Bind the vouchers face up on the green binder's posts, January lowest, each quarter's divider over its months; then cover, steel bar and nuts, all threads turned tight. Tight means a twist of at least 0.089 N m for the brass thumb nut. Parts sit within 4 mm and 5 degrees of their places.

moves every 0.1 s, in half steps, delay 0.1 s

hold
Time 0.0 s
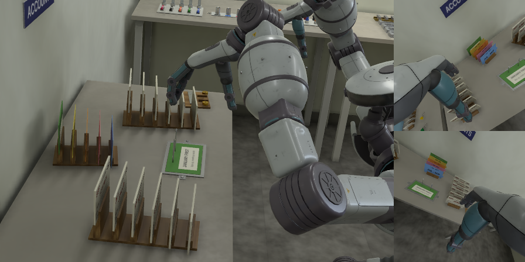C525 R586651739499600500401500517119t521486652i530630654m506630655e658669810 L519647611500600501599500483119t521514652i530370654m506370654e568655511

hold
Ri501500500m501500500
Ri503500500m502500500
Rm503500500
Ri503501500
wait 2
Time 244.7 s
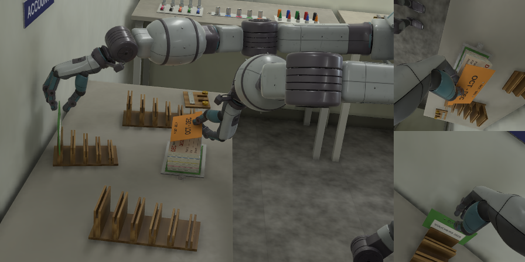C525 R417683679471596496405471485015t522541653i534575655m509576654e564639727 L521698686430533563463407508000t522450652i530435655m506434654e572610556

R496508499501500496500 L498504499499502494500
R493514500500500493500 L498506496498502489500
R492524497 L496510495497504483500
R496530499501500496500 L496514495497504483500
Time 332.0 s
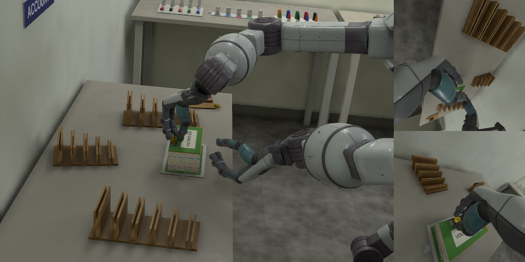C525 R503704680500600500434500575008t516542652i534572655m508566653e573647760 L533692630424488563519402504022t521463653i530420655m506421655e620627505

R498504499500500500500t500499500
R500500497i500500499m500502501
R500496497500496500500t501499500i499501500
R499482504t501495500i499505500m500507501e502484511
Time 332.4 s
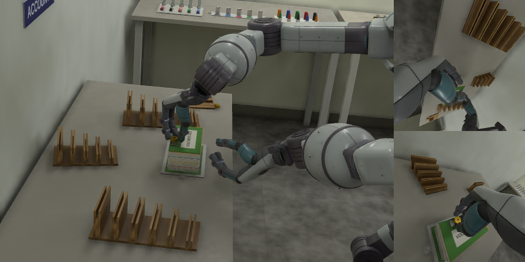C525 R503704680500600500434500575012t514539652i535574655m508569653e573647760 L533692630424488563519402504022t521463653i530420655m506421655e621627505

R501464516500494500500t505491501i499511499m500514501e505472523
R508456540500490500500t505490501i499512499m501516501
R516460570500484500500t505494501i499508500m501511501
R520474598500480500500t503499500i499503500m501504500e555480606
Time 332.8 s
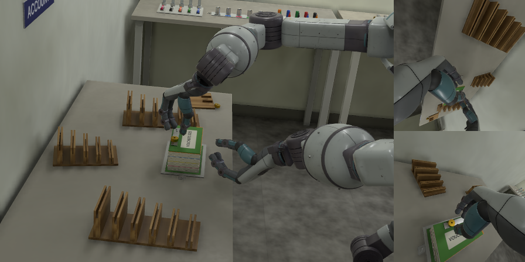C525 R504696687500600501429499571035t519530653i534586654m508585654e576642769 L533692630424488563519402504022t521463653i530420655m506421655e621627505

R523486612499476502500t502501500e568482615
R524496618499474502500i500499500e580484619
R525500619500474500500e588490615
R525498616500474500500e594490609
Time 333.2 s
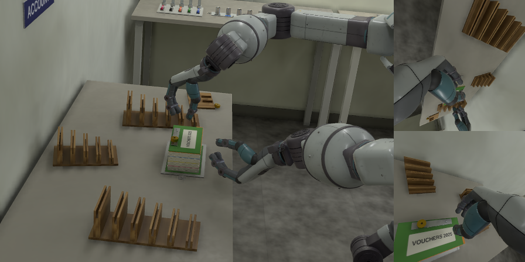C525 R508695710499600501418499557034t521531653i534585655m509585654e591639792 L533692630424488563519402504022t521463653i530420655m506421655e621627505

R525500616500474500500e598492600
R525500616500474500500e603492594
R525500619499474502500e611486589
R525500619499474502500
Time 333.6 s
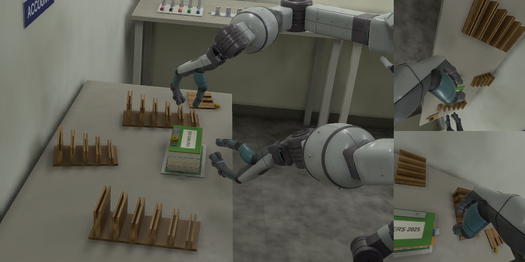C525 R513695733498600501409498541034t521531653i534585655m509585654e611637811 L533692630424488563519402504022t521463653i530420655m506421655e621627505

R525500619499474502500
R525500616500474500500
R525500616500474500500e609488554
R525500616500474500500e607486547
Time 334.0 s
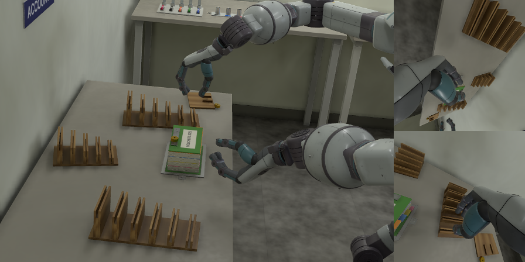C525 R518695756498600501403498524034t521531653i534585655m509585654e632635825 L533692630424488563519402504022t521463653i530420655m506421655e621627505

R525500619499474502500e602484539
R526504617499474502500e597486533
R524500618500474503500
R524514611500476500500
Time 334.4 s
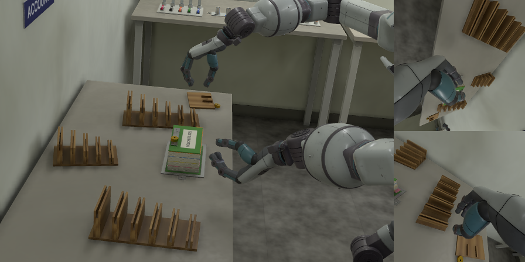C525 R523695780497600500400497506034t521531653i534585655m509585654e652632832 L533692630424488563519402504022t521463653i530420655m506421655e621627505

R522532600500478500500
R516556573500484500500
R510572544500490500500
R503570520
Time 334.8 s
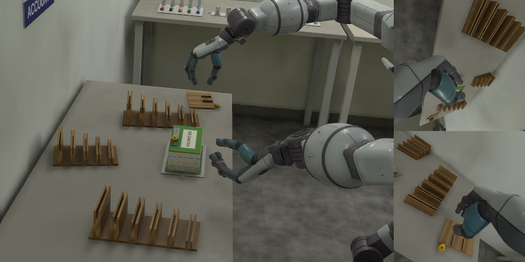C525 R526704795496600500400496494034t521531653i534585655m509585654e660633834 L533692630424488563519402504022t521463653i530420655m506421655e621627505

R501552506
R500528500
R501510498
hold
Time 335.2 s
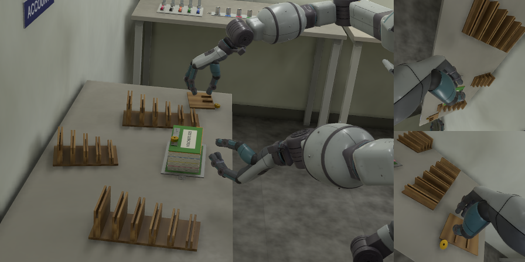C525 R526711796497600500400497494034t521531653i534585655m509585654e660635834 L533692630424488563519402504022t521463653i530420655m506421655e621627505

R500500500
hold
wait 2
R501510498
R501524498
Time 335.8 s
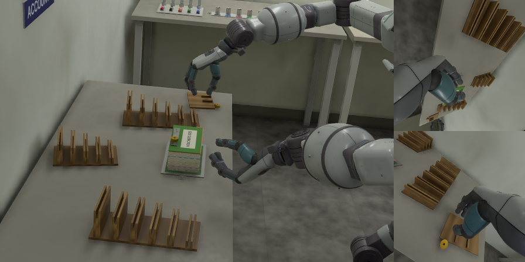C525 R526712796497600500400497494034t521531653i534585655m509585654e660635834 L533692630424488563519402504022t521463653i530420655m506421655e621627505

R504540498
R503544500
R501540498500498500500
R497528498e491500499
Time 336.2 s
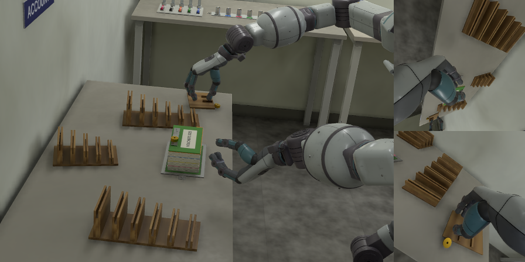C525 R527719796497600500400497494034t521531653i534585655m509585654e659637833 L533692630424488563519402504022t521463653i530420655m506421655e621627505

R487516498
R477506498
R470506498
R468502499t500501501
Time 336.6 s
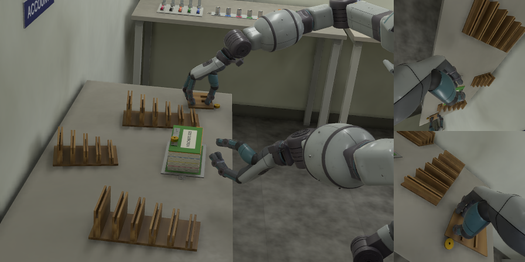C525 R524721796497600500400497493034t521530653i534585655m509585654e654637832 L533691630424488563519402504022t521463653i530420655m506421655e621627505

R478490499
R492478501
R517470500500502503500
R542470500
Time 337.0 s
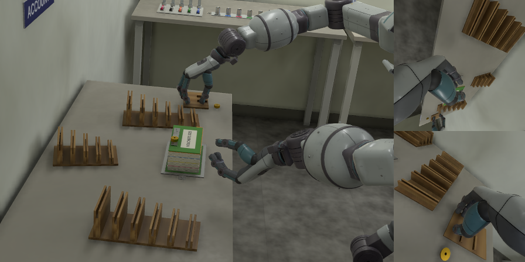C525 R520719795497600500400497493034t521531654i534585655m509585654e654637832 L533692630424488563519402504022t521463653i530420655m506421655e621627505

R562476503500504500500
R569480503500504500500
R570484501500504500500
R566486501500504500500
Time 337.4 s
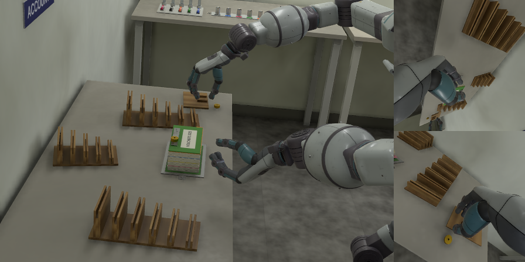C525 R533714796496600500400496495034t521531654i534585655m509585654e667634835 L533692630424488563519402504022t521463653i530420655m506421655e621627505

R552488500
R534494500
R514498501
hold
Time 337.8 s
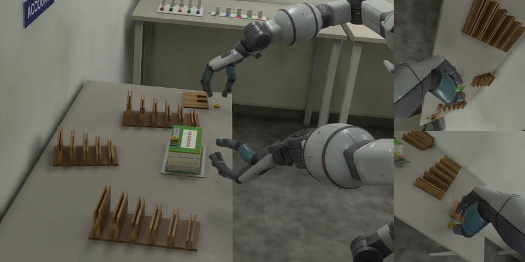C525 R542712796496600500400496497034t521531654i534585655m509585654e674632836 L533692630424488563519402504022t521463653i530420655m506421655e621627505

hold
hold
hold
R503512500500502500500t500502499i500498500m500498500
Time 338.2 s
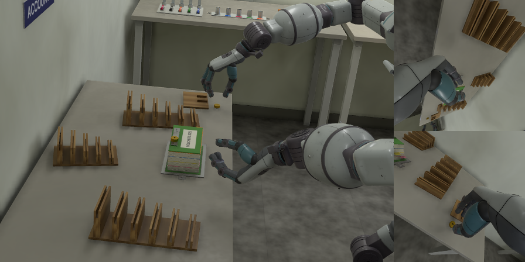C525 R542712796496600500400496497034t521531654i534585655m509585654e674632836 L533692630424488563519402504022t521463653i530420655m506421655e621627505

R503526500500504500500t501507499
R503540500t500502500i500499500m500500501
R503544500500504500500t500502500i500499500m500499500
R503542500t499498500
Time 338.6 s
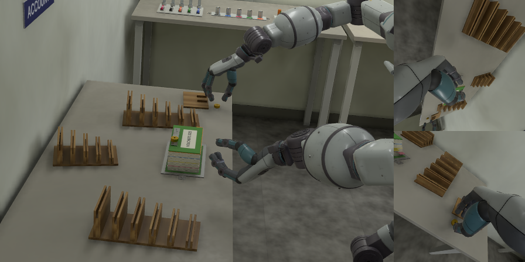C525 R543719796496600500400496499029t522535653i534583655m509584655e673634836 L533692630424488563519402504022t521463653i530420655m506421655e621627505

R501532498
R500520500
R502514501t500499500
hold
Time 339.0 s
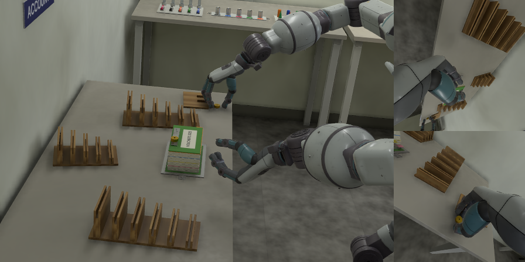C525 R543723796496600500400496500029t521534653i534583655m509583654e672634835 L533692630424488563519402504022t521463653i530420655m506421655e621627505

hold
hold
Rt500500501i500498500m500499500
Rt500503500i500495500m500496500
Rt500504500
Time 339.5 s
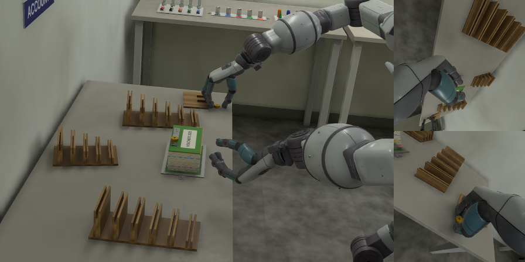C525 R543723796497600500400497500026t521534653i534581655m509582654e672635835 L533692630424488563519402504022t521463653i530420655m506421655e621627505

Rt500505500i500495500m500496500
Ri500495500m500496500
Rt500505500i500495500m500496500
Rt500506500i500495500m500496500
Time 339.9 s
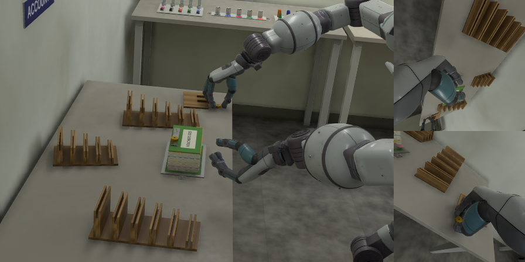C525 R543723796497600500400497500018t521537654i534575655m509576654e672634835 L533692630424488563519402504022t521463653i530420655m506421655e621627505

Rt500503500i500495500m500496500
Rt500503499i500499500m501500500
Rt501508498i499497499m500498499
Rt501513496i499496498m500497498
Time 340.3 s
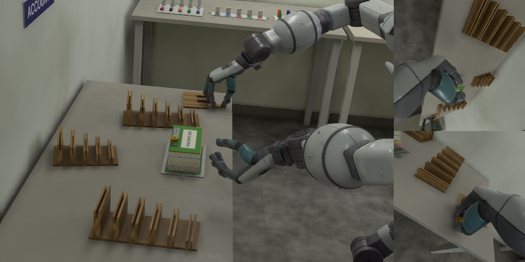C525 R543723796497600500400497500016t521537654i534573655m509575654e672635835 L533692630424488563519402504022t521463653i530420655m506421655e621627505

Rt501514496i499495498m499495498
Rt501514496i499494498m500495498
R497502500m500494498
R499496502
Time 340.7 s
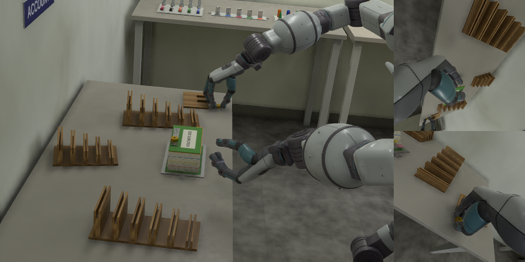C525 R543723796497600500400497500014t521540653i534573655m509575654e672635835 L533692630424488563519402504022t521463653i530420655m506421655e621627505

R499482502i499493498
R500470500
R501464498
R501470498
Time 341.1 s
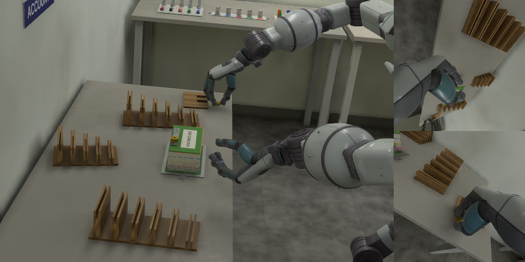C525 R543719796496600500400496500014t521540653i534573655m509575654e673634836 L533692630424488563519402504022t521463653i530420655m506421655e621627505

R500482500
hold
hold
hold
R500500500
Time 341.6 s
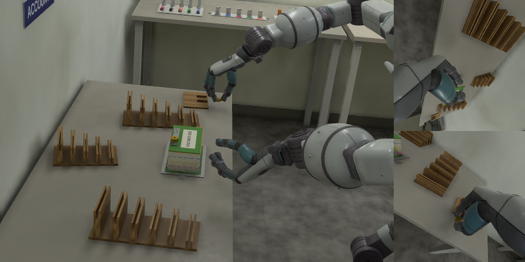C525 R543716796496600500400496500014t521540653i534573655m509575654e674633836 L533692630424488563519402504022t521463653i530420655m506421655e621627505

R500492500t502512497
R500478500
R497452498
R496422492
R489408475
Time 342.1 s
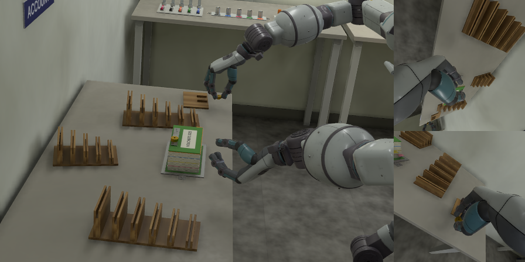C525 R542710796496600500400496500014t521540653i534573655m509575654e675632836 L533692630424488563519402504022t521463653i530420655m506421655e621627505

R480416449
R467440422500502497500e441496497
R458468404
R454486393
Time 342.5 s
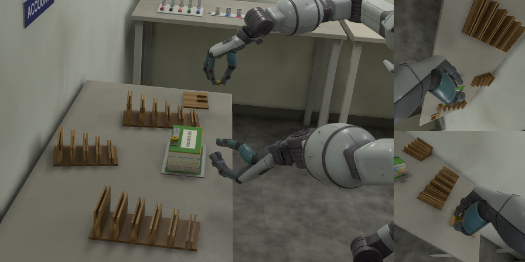C525 R539696785497600500400497501014t521540653i534573655m509575654e666631835 L533691630424488563519402504022t521463653i530420655m506421655e621627505

R456498387501502498500
R455500391
R457500392500502500500e401512473
R457500392e398510466
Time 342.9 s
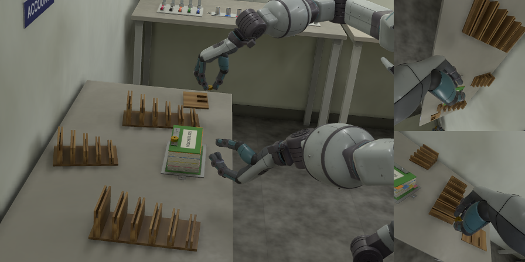C525 R530695763498600501400498502014t521540653i534573655m509575654e646634830 L533692630424488563519402504022t521463653i530420655m506421655e620627505

R455500391500502500500e398504464
R455502391
R457500392498502499500
R458498391
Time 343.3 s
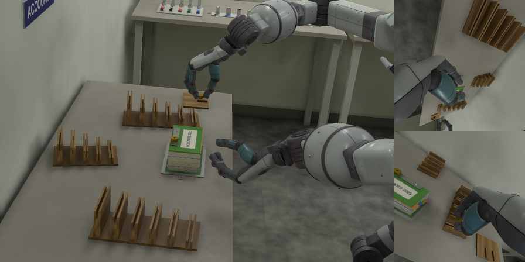C525 R521695741498600500400498503014t521540653i534573655m509575654e626636822 L533692630423488563519402504022t521463653i530420655m506421655e621627505

R457500392500502500500e399510438
R457500392e403502436
R458500391500502500500
R458504394
